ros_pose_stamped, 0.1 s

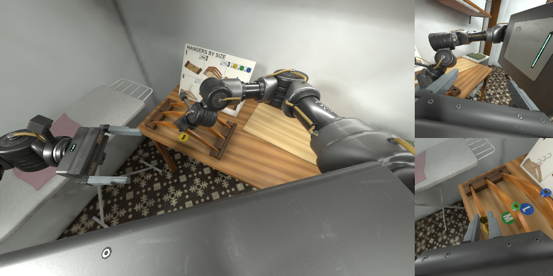R 538 17 154, 57 42 -71, 59 -81 0, 18. L 299 131 347, -20 -97 -12, -98 21 -6, 110. Base. Camera 118 -15 644, 52 -12 -84, -22 -97 0
right_pose: {position: {x: 0.5383, y: 0.0167, z: 0.1539}, orientation: {x: -0.879, y: -0.287, z: -0.363, w: 0.120}}
right_gripper: {position: 0.0176}
left_pose: {position: {x: 0.2993, y: 0.1309, z: 0.3468}, orientation: {x: 0.454, y: -0.596, z: 0.433, w: 0.501}}
left_gripper: {position: 0.1100}
base: {forward: 0.0000, left: 0.0000, turn_left: 0.000}

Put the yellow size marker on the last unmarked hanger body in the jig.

right_pose: {position: {x: 0.5385, y: 0.0169, z: 0.1487}, orientation: {x: -0.878, y: -0.286, z: -0.363, w: 0.120}}
right_gripper: {position: 0.0000}
left_pose: {position: {x: 0.2992, y: 0.1308, z: 0.3468}, orientation: {x: 0.454, y: -0.596, z: 0.433, w: 0.501}}
